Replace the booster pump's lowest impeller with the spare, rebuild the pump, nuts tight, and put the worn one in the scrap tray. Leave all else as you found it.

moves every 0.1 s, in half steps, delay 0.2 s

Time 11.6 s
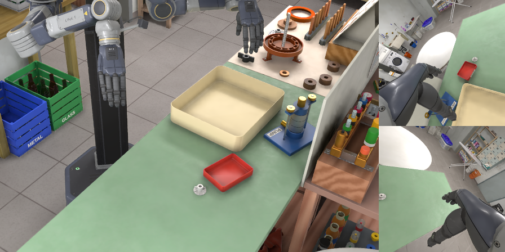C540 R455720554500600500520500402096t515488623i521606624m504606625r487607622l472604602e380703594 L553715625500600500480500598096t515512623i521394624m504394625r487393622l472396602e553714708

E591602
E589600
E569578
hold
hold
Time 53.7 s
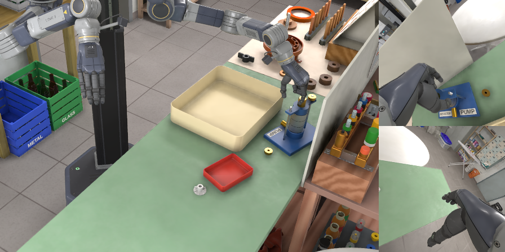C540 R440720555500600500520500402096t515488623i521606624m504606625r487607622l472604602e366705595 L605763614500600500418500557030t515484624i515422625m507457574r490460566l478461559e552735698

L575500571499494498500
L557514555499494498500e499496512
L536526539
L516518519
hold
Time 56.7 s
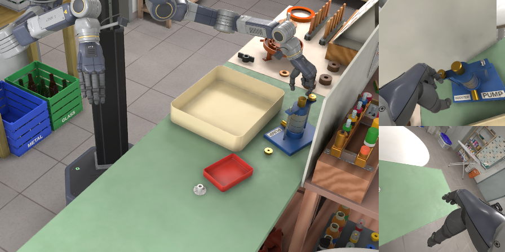C540 R440720556500600500520500402096t515488623i521606624m504606625r487607622l472604602e366705594 L617775640500600500414500551027t515484624i515427625m507457574r490460566l478461559e546743713

L503500472i500489501
L510500478i500488501
L513500485i500487501
L516498492i499489500
L514496498
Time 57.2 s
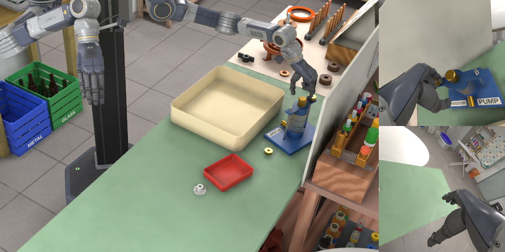C540 R440720555500600500520500402096t515488623i521606624m504606625r487607622l472604602e366705595 L617775633500600500415500552029t515484624i516423625m507457574r490460566l478461559e548742708

L512496501
L511496506i500504500
L510496511i500507500
L509498515
L508498523i500506500
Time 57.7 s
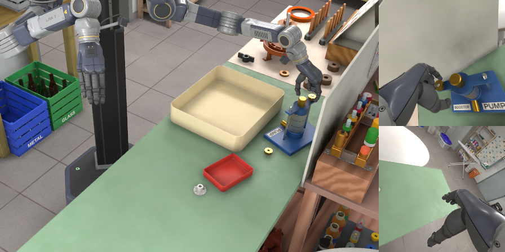C540 R440720555500600500520500402096t515488623i521606624m504606625r487607622l472604602e366705594 L621775633500600500414500552033t515484624i515416625m507457574r490460566l478461559e549741705

L503498530i500507500
L497498532i499508500e496498520
L492498530i499511500
L488498526i500513500
L482498517i501512499
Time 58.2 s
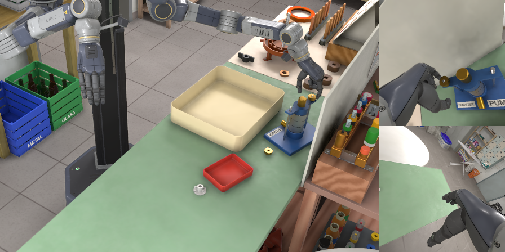C540 R441720555500600500520500402096t515488623i521606624m504606625r487607622l472604602e366705595 L623775638500600500414500552033t515484624i514416625m507457574r490460566l478461559e549740708

L481498511i502507499
L483500506
L484500503i500496500
L484498499i500494501
L483498492
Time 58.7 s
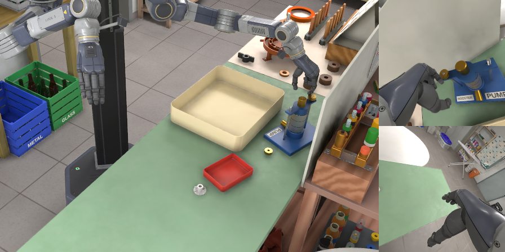C540 R440720555500600500520500402096t515488623i521606624m504606625r487607622l472604602e366705595 L620775641500600500414500552026t515484624i515429625m507457574r490460566l478461559e547742712

L484498485i500496500
L488498479i500496500
L492498473
L496498471i501493501
L503500472i500490501
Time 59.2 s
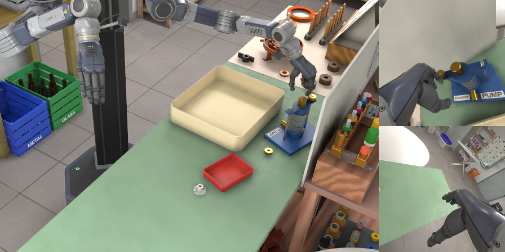C540 R440720556500600500520500402096t515488623i521606624m504606625r487607622l472604602e366705594 L616774639500600500414500551027t515484624i515428625m507457574r490460566l478461559e546743712

L509500476i500488501
L512500483i499488501
L515500491i499489500
L516498497
L512494503i500499500
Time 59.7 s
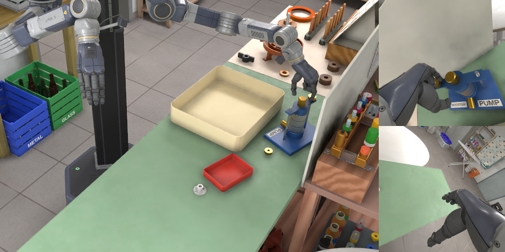C540 R440720555500600500520500402096t515488623i521606624m504606625r487607622l472604602e366705595 L618775632500600500414500552032t515484624i515418626m507457574r490460566l478461559e548742707

L510494507i500505500e505488497
L510496511i500506500
L510498517i500506500
L508498518i500506500
Li499507500
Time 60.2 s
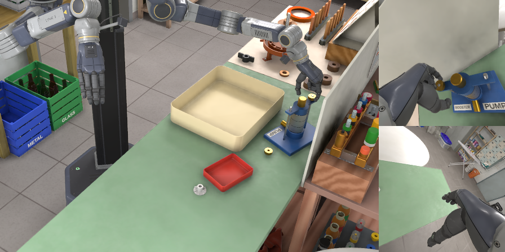C540 R440720555500600500520500402096t515488623i521606624m504606625r487607622l472604602e366705595 L622774633500600500415500552032t515484624i515417626m507457574r490460566l478461559e550740706

L498498510i499508499
Li499509499
Li500510499
Li500511499
Li500511499
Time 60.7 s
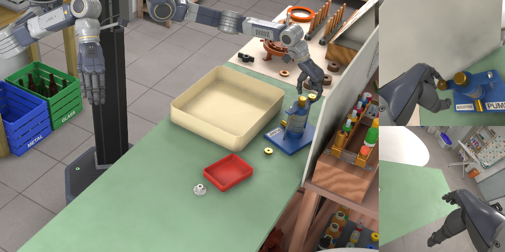C540 R441720555500600500520500402096t515488623i521606624m504606625r487607622l472604602e366705595 L623774634500600499415500552032t515484624i515418625m507457574r490460566l478461559e550740706

L494498511i500512499
L494498520i501513499
L493498528i501514499
L489498529i501516499
L485498525i502516498
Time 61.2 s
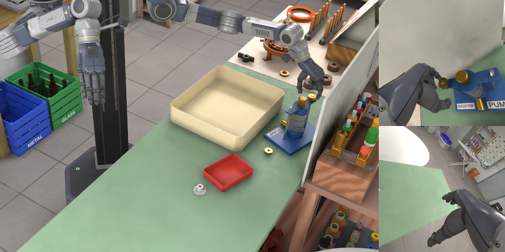C540 R441720555500600500520500402096t515488623i521606624m504606625r487607622l472604602e366705595 L623774636500600500415500552033t515484624i514417625m507457574r490460566l478461559e549740707

L481498516i502513498
L480500509i501504499
L483500506i500495501
L484500503i499490502
L484498499
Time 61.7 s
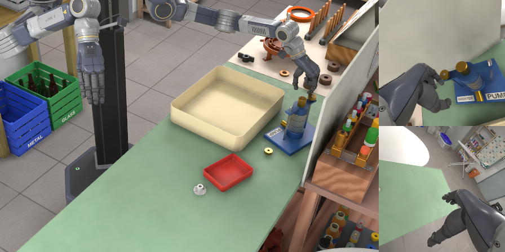C540 R440720555500600500520500402096t515488623i521606624m504606625r487607622l472604602e366705595 L620774641500600500414500552024t515484624i515433624m507457574r490460566l478461559e547742712

L483498492i500494501
L484498485
L487498477i501497500
L491498471i501496500
L497498470i501493500
